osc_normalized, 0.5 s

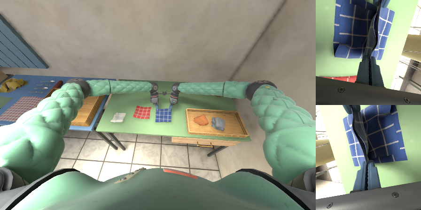R 692 -109 878, -44 24 -86, 88 -5 -47, 2. L 696 4 879, -47 -18 -87, -88 6 46, 2. Base. Head 0 52. Camera 143 -1 1666, 61 0 -80, 0 -100 0

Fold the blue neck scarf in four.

[0.152, -0.010, -0.166, 0.025, 0.228, -0.001, 0.99, 0.157, -0.010, -0.165, 0.010, 0.231, 0.002, 0.99, 0.000, 0.000, 0.000, 0.000, 0.000]
